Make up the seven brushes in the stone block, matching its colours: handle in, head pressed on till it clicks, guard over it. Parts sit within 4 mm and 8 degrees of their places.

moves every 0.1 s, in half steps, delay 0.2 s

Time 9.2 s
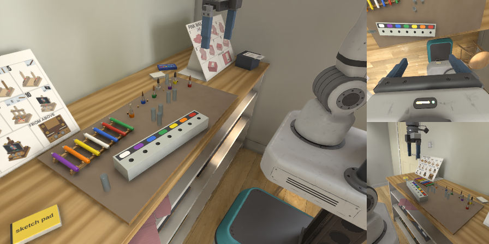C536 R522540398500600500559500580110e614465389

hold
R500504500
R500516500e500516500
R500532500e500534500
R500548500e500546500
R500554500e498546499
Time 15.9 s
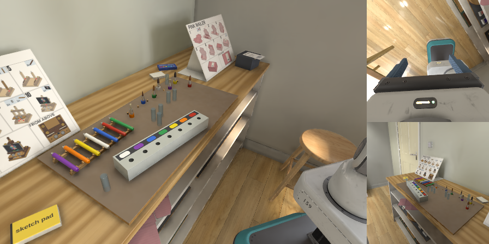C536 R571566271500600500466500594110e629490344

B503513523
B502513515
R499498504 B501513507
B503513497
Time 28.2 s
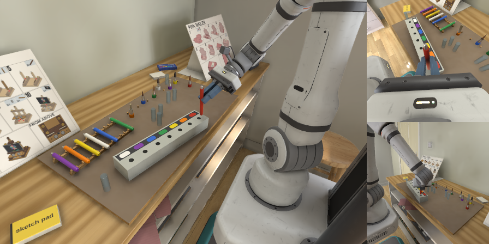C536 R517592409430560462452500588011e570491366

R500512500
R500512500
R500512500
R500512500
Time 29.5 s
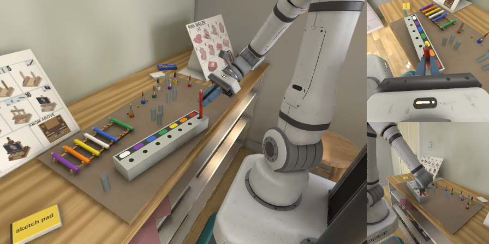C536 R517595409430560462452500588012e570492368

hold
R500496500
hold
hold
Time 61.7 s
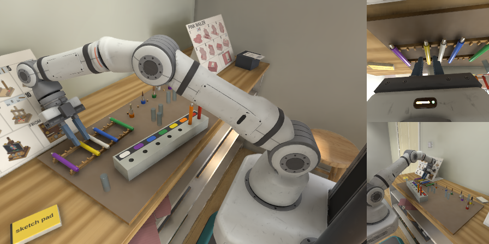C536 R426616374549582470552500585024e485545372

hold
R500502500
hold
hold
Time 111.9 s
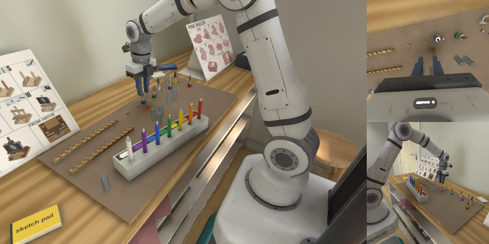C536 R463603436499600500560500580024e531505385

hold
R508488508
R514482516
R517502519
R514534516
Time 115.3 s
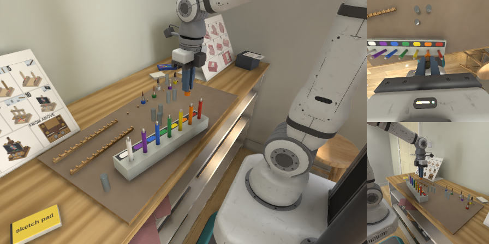C536 R507578401499600500560500580012e579491348

hold
hold
hold
R499516502
R501530502
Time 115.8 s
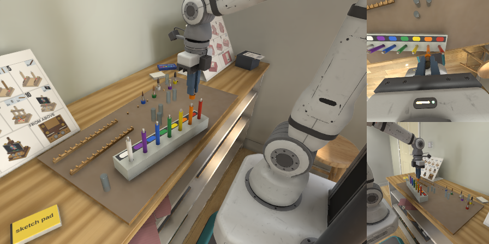C536 R509580400500600500560500580012e580491347

R502534501
R500526500
R498518499
R498514499
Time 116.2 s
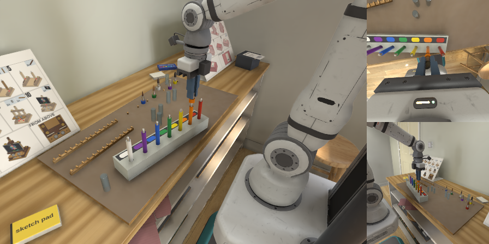C536 R509585400500600500560500580012e578491348

R500512500
R500512500
hold
hold
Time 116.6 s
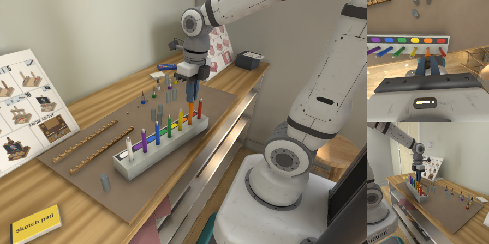C536 R509587400500600500560500580012e577491349

R500504500
R500502500500500500512
R500500500
hold
R500498500
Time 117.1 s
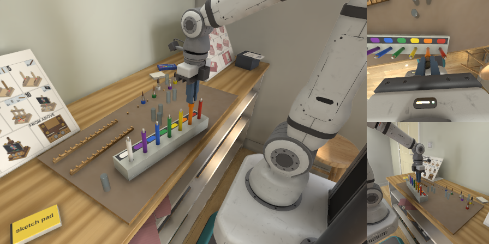C536 R509587400500600500560500580017e577491349

hold
hold
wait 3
R500470500
R500440500
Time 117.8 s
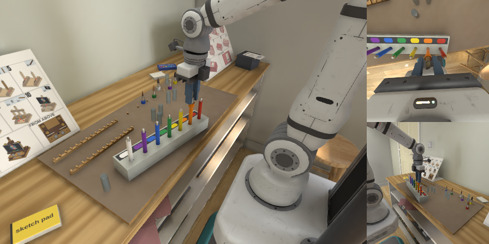C536 R509587400500600500560500580024e577491349

R501416502
R501416511
R500440537
R500474565
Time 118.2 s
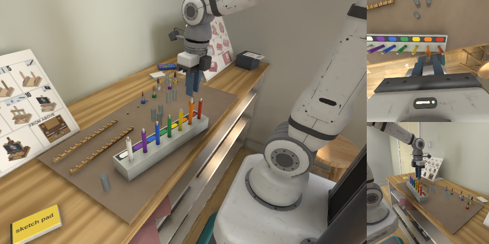C536 R509575400499600500560500580024e581491346

R502508590
R503526601
R504536605
R501538606
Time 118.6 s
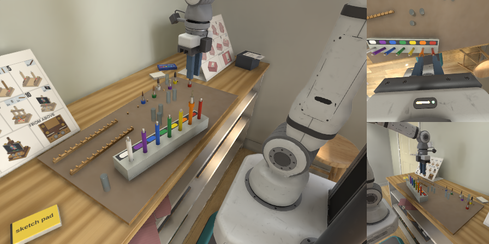C536 R509571414500600500560501580024e573490352

R501538606
R503536607
R503536607
R503538607
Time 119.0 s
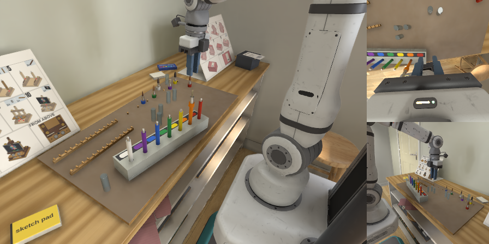C536 R509578435500600499560501580024e562492366

R503538607
R503538609
R501536606
R501536606
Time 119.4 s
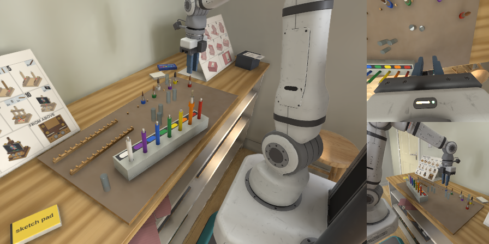C536 R510586456500600499560501580024e555497383

R502536604
R504536605
R503538601
R503540592
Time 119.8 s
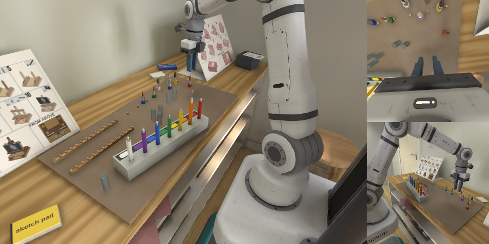C536 R511593477500600499560501580024e549505400

R500542565
R501540534
R499526510
hold
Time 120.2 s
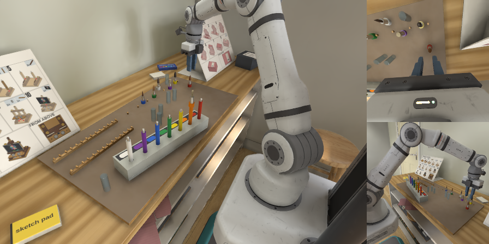C536 R511601493500600499560501580024e546514412

hold
hold
hold
hold
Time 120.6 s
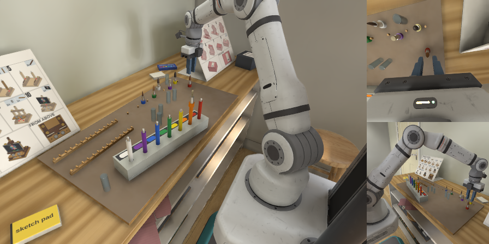C536 R511603494500600500560500580024e546515412

R500524500
R500550500
R501568498
R500558500
R501540498
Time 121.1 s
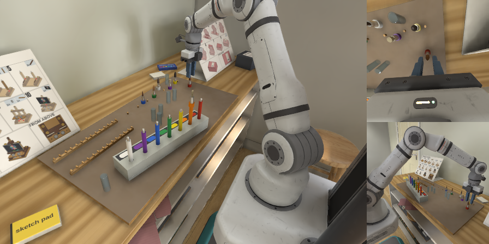C536 R511611494500600500560500580024e545517414

R500520500500500500485
R500508500
hold
hold
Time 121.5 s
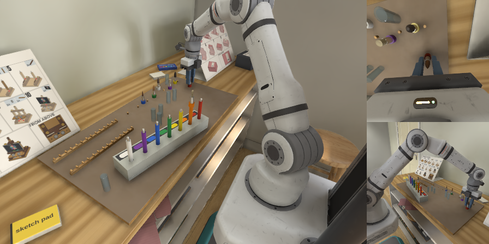C536 R511617493500600500560500580013e545518416

hold
R500502500500500500496
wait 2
R502478494
R502456484
R504436457
R504436428
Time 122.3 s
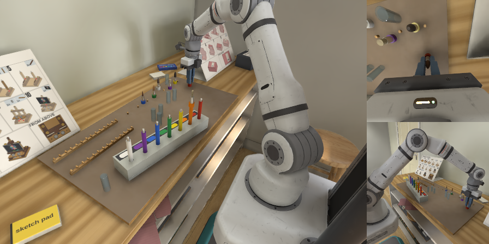C536 R511613492500600500560500580012e545516414

R505440408
R507446400
R508454398
R507456396
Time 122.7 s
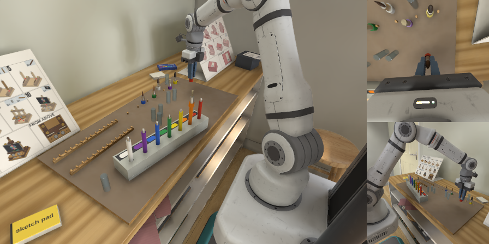C536 R512601476500600500560500580012e550505399

R508456396
R508458396
R508458396
R507458396
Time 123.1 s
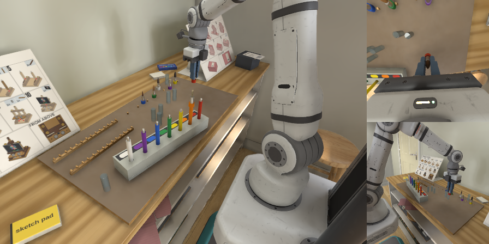C536 R514593456500600500560500580012e556496381

R508458396
R508458396
R507460396
R507462396
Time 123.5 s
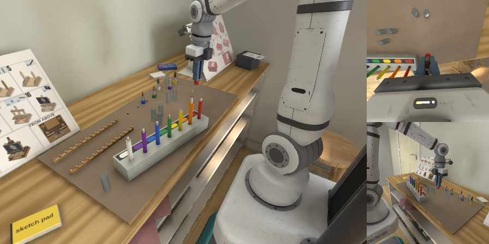C536 R515584435500600500560500580012e565491363

R507466396
R506474404
R506492429
R504510457
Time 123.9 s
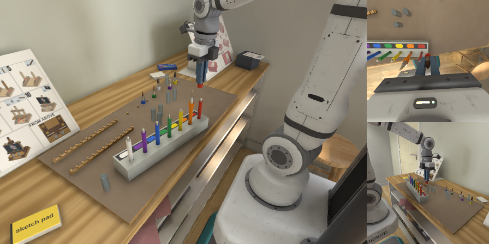C536 R517578414500600501560500580012e576491348

R501512482
hold
hold
R499500502
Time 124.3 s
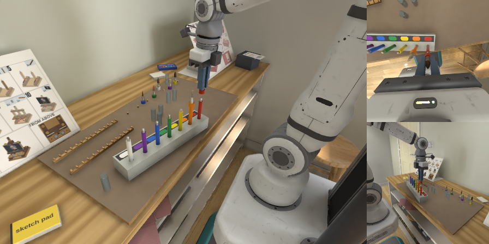C536 R517579409500600500560500580012e579491346

hold
R499510502
R500524500
R500534500
R500530500
